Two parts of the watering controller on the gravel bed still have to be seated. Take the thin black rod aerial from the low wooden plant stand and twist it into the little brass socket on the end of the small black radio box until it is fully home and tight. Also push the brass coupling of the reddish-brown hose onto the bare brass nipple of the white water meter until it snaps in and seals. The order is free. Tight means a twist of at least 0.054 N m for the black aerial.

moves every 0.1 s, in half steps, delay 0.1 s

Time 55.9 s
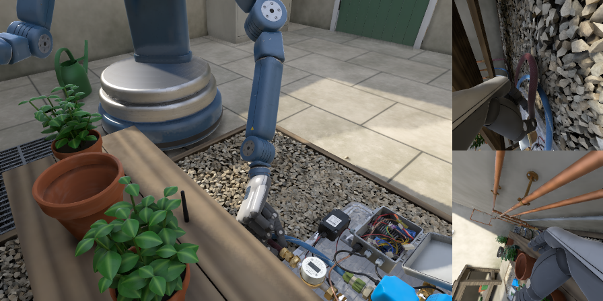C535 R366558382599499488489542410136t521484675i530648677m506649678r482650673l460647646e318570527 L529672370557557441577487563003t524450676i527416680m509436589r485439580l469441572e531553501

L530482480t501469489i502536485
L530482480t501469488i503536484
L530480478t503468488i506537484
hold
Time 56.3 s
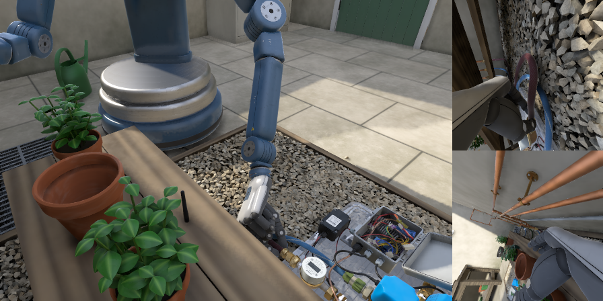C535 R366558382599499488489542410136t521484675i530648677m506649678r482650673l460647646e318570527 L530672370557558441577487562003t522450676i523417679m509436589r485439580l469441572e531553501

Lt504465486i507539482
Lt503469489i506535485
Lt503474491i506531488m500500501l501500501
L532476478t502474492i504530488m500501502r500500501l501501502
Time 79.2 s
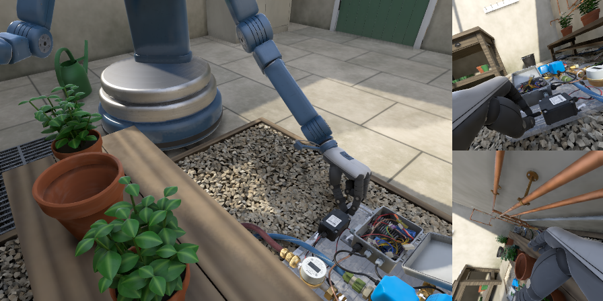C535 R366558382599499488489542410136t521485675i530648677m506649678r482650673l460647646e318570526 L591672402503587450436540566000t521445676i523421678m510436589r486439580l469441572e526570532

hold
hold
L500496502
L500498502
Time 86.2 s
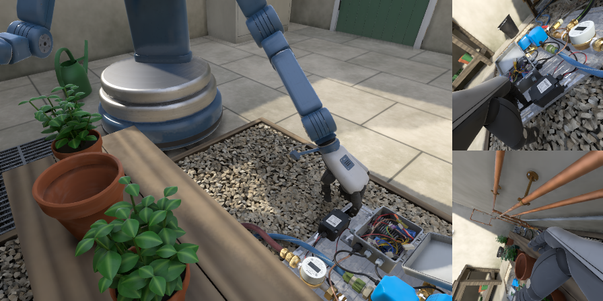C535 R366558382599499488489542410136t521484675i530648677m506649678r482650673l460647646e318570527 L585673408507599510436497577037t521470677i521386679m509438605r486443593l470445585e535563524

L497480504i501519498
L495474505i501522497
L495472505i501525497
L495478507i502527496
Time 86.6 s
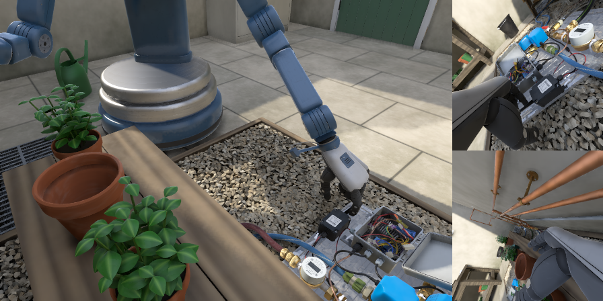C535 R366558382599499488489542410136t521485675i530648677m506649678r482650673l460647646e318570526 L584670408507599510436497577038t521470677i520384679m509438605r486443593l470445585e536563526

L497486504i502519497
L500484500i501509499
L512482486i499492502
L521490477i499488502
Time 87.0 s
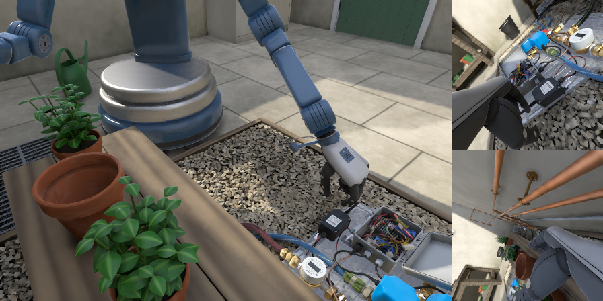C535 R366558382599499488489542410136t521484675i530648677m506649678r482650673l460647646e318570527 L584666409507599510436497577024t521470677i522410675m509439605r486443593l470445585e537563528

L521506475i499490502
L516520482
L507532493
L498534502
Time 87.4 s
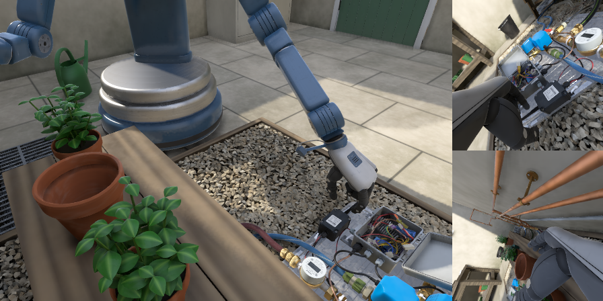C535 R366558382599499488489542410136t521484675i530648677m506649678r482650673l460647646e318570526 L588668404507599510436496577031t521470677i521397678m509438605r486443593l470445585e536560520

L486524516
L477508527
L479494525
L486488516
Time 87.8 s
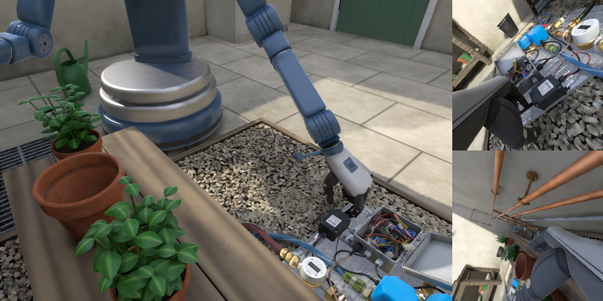C535 R366558382599499488489542410136t521485675i530648677m506649678r482650673l460647646e318570526 L586673407507599510436497577032t521470677i521394679m509438605r486443593l470445585e534562520

L493486509i501510499
L497484506i501515498
L497480504i501518498
L495474505i501522497
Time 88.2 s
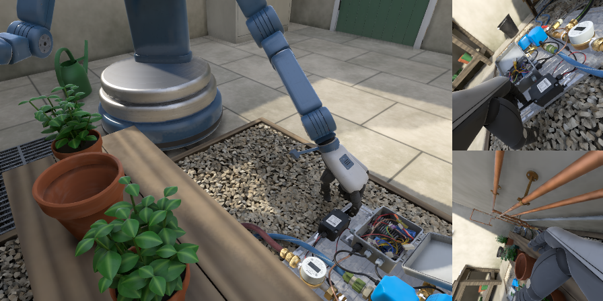C535 R366558382599499488489542410136t521484675i530648677m506649678r482650673l460647646e318570527 L584672408507599510436497577038t521470677i521384679m509438605r486443593l470445585e535563524

L495472505i502525497
L495480507i503526496
L497488504i502519497
L498484500i501508499
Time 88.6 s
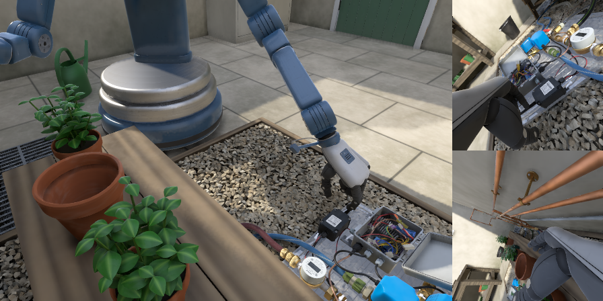C535 R366558382599499488489542410136t521484675i530648677m506649678r482650673l460647646e318570527 L584667409508599510436498577029t521470677i522400677m509439605r486443593l470445585e536563527

L510480487i499491502
L521490477i499488502
L523506475i499490502
L516522482
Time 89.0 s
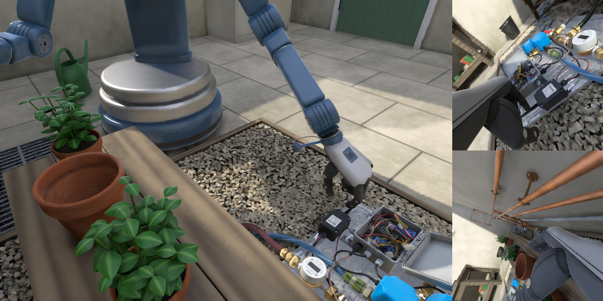C535 R366558382599499488489542410136t521484675i530648677m506649678r482650673l460647646e318570526 L586666406507599510436497577028t521470677i522402677m509438605r486443593l470445585e537562525

L507532493
L498534502
L488522516
L477508527
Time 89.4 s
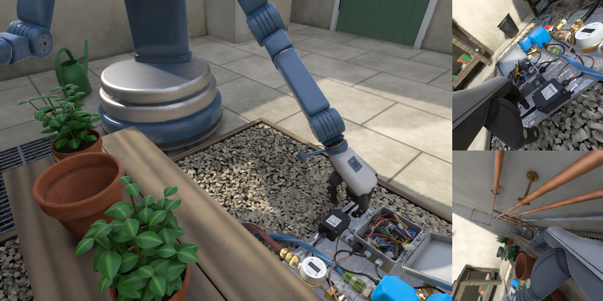C535 R366558382599499488489542410136t521484675i530648677m506649678r482650673l460647646e318570526 L588672404507599511436496577031t521470677i522397678m509438605r486443593l470445585e534560517

L481494524
L486488516
L491486509i500510499
L495484507i500514498e509498509
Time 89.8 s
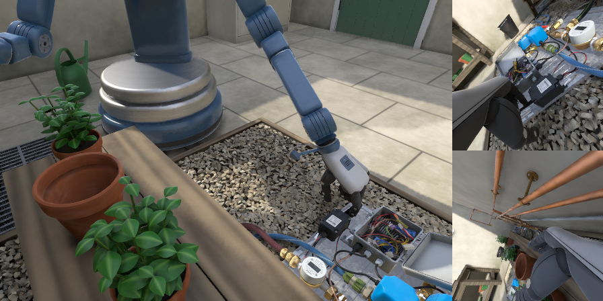C535 R366558382599499488489542410136t521484675i530648677m506649678r482650673l460647646e318570527 L585673408507599510436497577036t521470677i521386679m509438605r486443593l470445585e534563523

L497480504i501519498
L497474504i501522497
L495472507i502525497
L495480507i502526496
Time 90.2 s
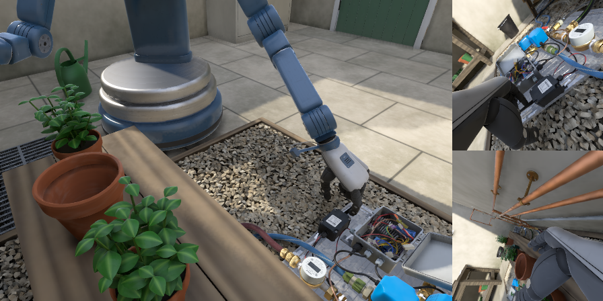C535 R366558382599499488489542410136t521485675i530648677m506649678r482650673l460647646e318570526 L584670408507599510436497577037t521470677i520385679m509438605r486443593l470445585e536563525

L498486504i502519497
L500484500i501508499
L512480486i499492502
L521490477i499488502
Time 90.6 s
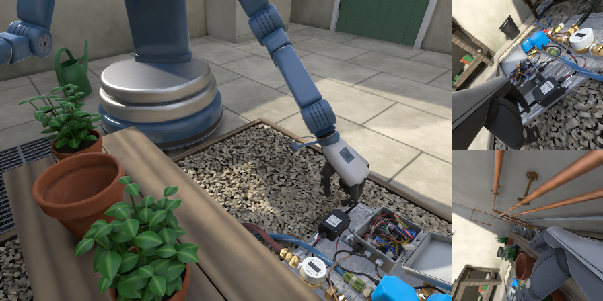C535 R366558382599499488489542410136t521485675i530648677m506649678r482650673l460647646e318570527 L584666409507599510436497577025t521470677i522409675m509439605r486443593l470445585e537563528

L521506475
L514522482
L505532493
L498534502i500499501
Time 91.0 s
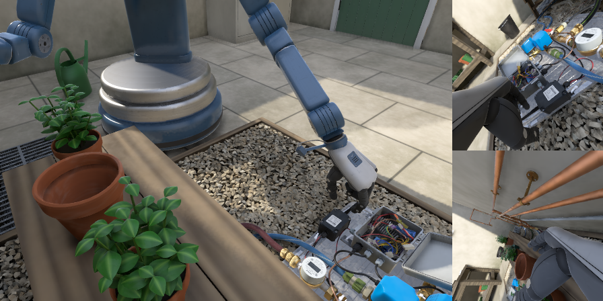C535 R366558382599499488489542410136t521484675i530648677m506649678r482650673l460647646e318570526 L588668404507599510436496577030t521470677i522398677m509438605r486443593l470445585e536560520

L488524516
L479508525
L479494525
L486488516i500503499
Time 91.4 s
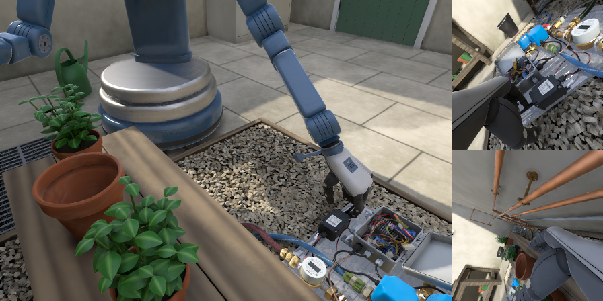C535 R366558382599499488489542410136t521484675i530648677m506649678r482650673l460647646e318570526 L586673407507599510436497577032t521470677i522394679m509438605r486443593l470445585e534562520

L491486509i500509499
L495484507i500514498
Li500518498
L498488502i501522497
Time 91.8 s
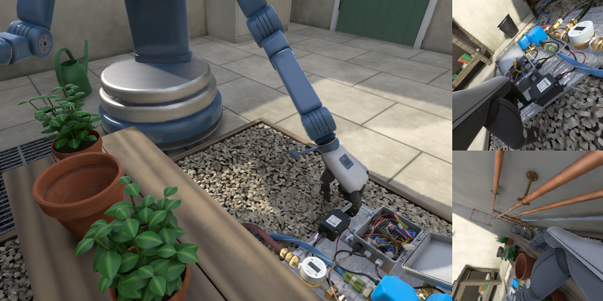C535 R366558382599499488489542410136t521485675i530648677m506649678r482650673l460647646e318570527 L584672408507599510436497577038t521470677i521383679m509438605r486443593l470445585e535563524

Li502525497
Li502527496
Li502529496
L495496507i503530495
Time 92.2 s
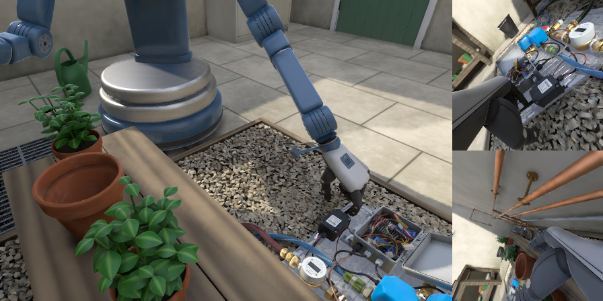C535 R366558382599499488489542410136t521485675i530648677m506649678r482650673l460647646e318570527 L585671408507599510436497577037t521470677i520385679m509438605r486443593l470445585e535563524

Li503531495
Li504531494
Li504530494
Li504527495
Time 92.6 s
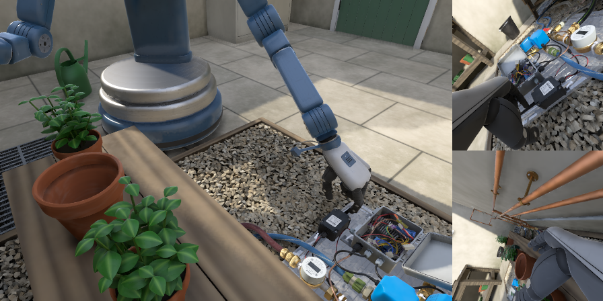C535 R366558382599499488489542410136t521484675i530648677m506649678r482650673l460647646e318570527 L585669407508599509436499577032t521470677i520394678m509439605r486443593l470445585e536563525

R500498500
L490512513
L488500514
L488488514
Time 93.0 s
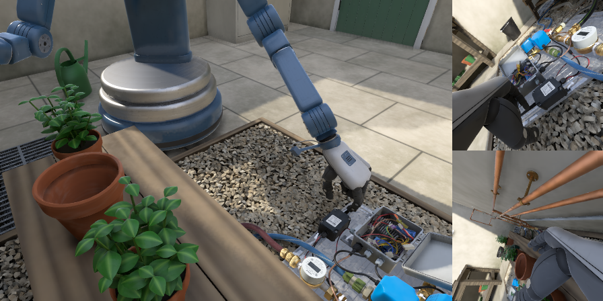C535 R366558382599499488489542410136t521485675i530648677m506649678r482650673l460647646e318570526 L585669407509599508436500577030t521470677i521398678m509439605r486443593l470445585e536563526

L491482511i504523495
L497478504
L510482487i499492502
R498498502 L521492473i497480504
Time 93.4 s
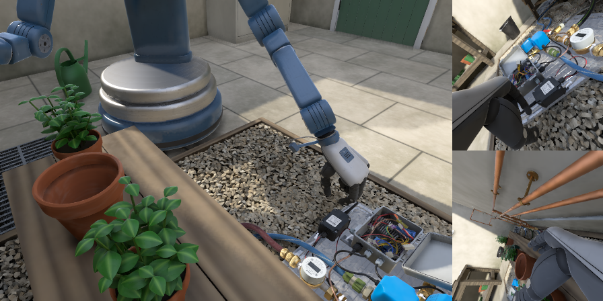C535 R366558382599499488489542410136t521484675i530648677m506649678r482650673l460647646e318570526 L584666409508599509436498577020t521470677i525419673m509439605r486443593l470445585e537563529

L521510475i497480504
L514524484
L505532495
L497532504
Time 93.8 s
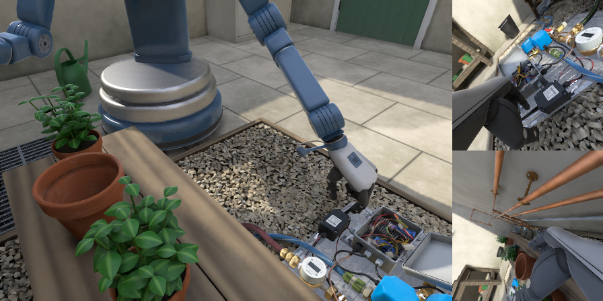C535 R366558382599499488489542410136t521484675i530648677m506649678r482650673l460647646e318570527 L588668404507599510436496577030t521470677i522399678m509438605r486443593l470445585e536560519

L484520518
L477506527
L481492524
R500498500 L488488516
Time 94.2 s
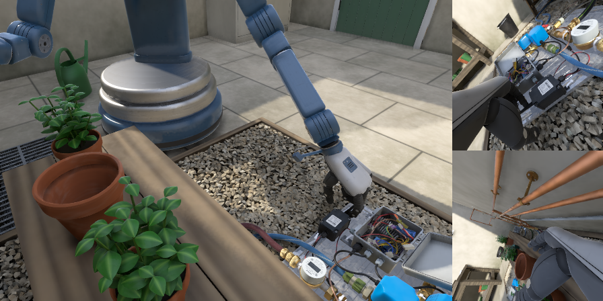C535 R366558382599499488489542410136t521485675i530648677m506649678r482650673l460647646e318570527 L586673407507599510436497577033t521470677i521393678m509438605r486443593l470445585e534562521

L493486509i500511499
L497484506i501515499
R498496502 L497478506i501519498
L497472504i501523497
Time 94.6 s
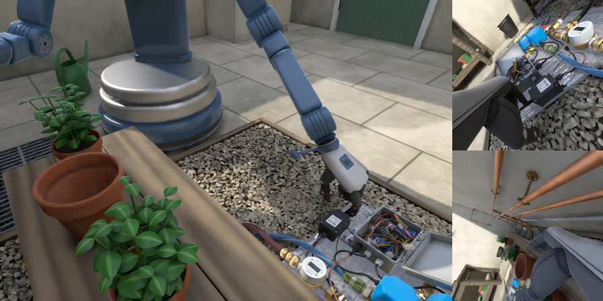C535 R366558382599499488489542410136t521484675i530648677m506649678r482650673l460647646e318570526 L584672408507599510436497577038t521470677i521383679m509438605r486443593l470445585e535563524

L497470504i501526497
L495476505i502529496
L497486504i502520497
L502482496i500501500
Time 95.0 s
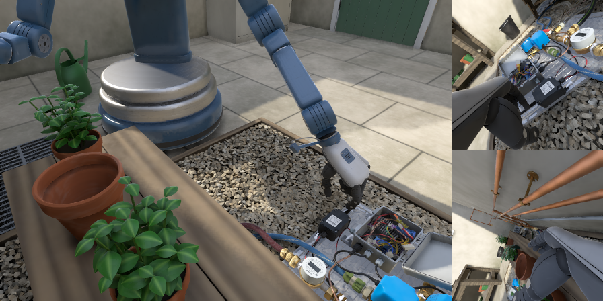C535 R366558382599499488489542410136t521484675i530648677m506649678r482650673l460647646e318570526 L584667409507599510436497577028t521470677i522404677m509439605r486443593l470445585e536563528

L514482484i499489502
R500498502 L521494475i499487502
L521510475
L514524484
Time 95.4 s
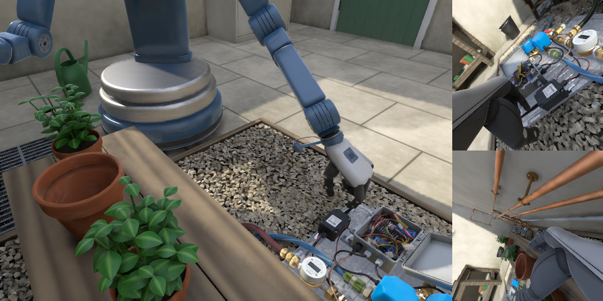C535 R366558382599499488489542410136t521484675i530648677m506649678r482650673l460647646e318570526 L586666406507599510436497577029t521470677i522401677m509438605r486443593l470445585e537562524

L505532495
L497532504
L484520518
L477504527
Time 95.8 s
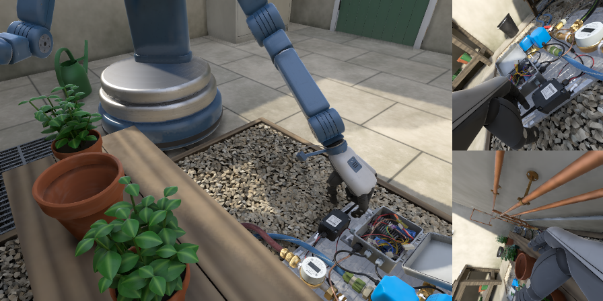C535 R367558382599499488489542410136t521484675i530648677m506649678r482650673l460647646e318570527 L588672404507599511436496577030t521470677i522398678m509438605r486443593l470445585e534560517

L483492524
L488488516i500505500
L493486511i500511499e510498513
L497484506i501516499
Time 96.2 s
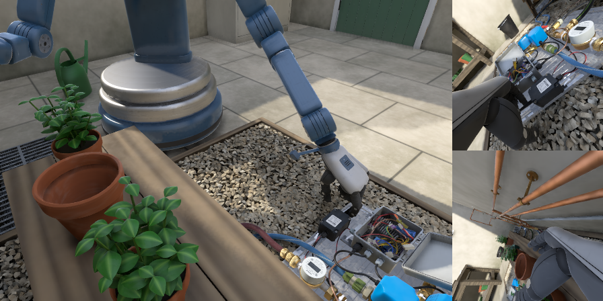C535 R366558382599499488489542410136t521484675i530648677m506649678r482650673l460647646e318570527 L584673408507599510436497577037t521470677i521385679m509438605r486443593l470445585e534563524

Li501520498
Li501523498
R498496500 Li501526497
Li501528496
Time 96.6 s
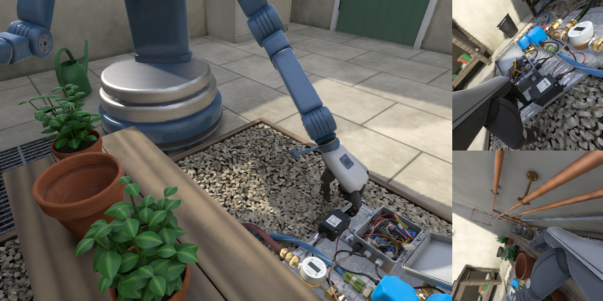C535 R366558382599499488489542410136t521484675i530648677m506649678r482650673l460647646e318570527 L584672408507599511436496577038t521470677i521383679m509438605r486443593l470445585e536562524

Li502530495
R498498502 Li502532495
Li503534494
Li503536493
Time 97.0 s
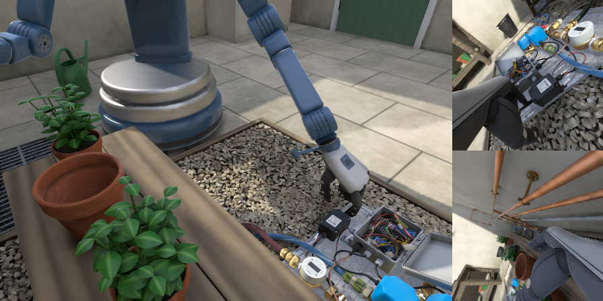C535 R366558382599499488489542410136t521484675i530648677m506649678r482650673l460647646e318570526 L584672408506599511436496577037t521470677i521385679m509438605r486443593l470445585e536562524

Li503537492
Li504539491
Li504541491
Li504542490
Li505543489
Li505544489
